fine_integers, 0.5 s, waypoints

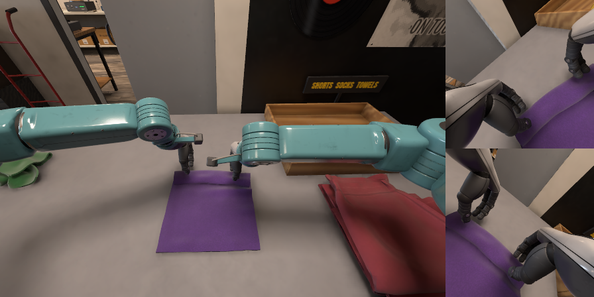R 517 -36 880, -3 9 -100, 100 0 -3, 21, tips 15 29 124, 21 65 126, 4 65 125. L 544 107 874, -21 -9 -97, -98 -1 21, 21, tips 15 -29 124, 21 -65 125, 4 -65 125. Base. Head 0 43. Camera 187 0 1282, 73 0 -68, 0 -100 0
51707,-3557,87977,-21651,-21553,-612,2092,1534,2881,12445,2137,6451,12566,371,6495,12541,54379,10738,87396,20814,-20480,-1270,2107,1501,-2889,12409,2104,-6488,12546,409,-6503,12508,0,0,0,2,7489

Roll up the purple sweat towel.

53885,-3463,86725,-20782,-20563,1189,2106,1543,2935,12452,2134,6455,12564,374,6499,12537,54695,10687,86816,20849,-20536,-1184,2104,1537,-2818,12388,2104,-6474,12563,412,-6453,12518,0,2,0,2,7489
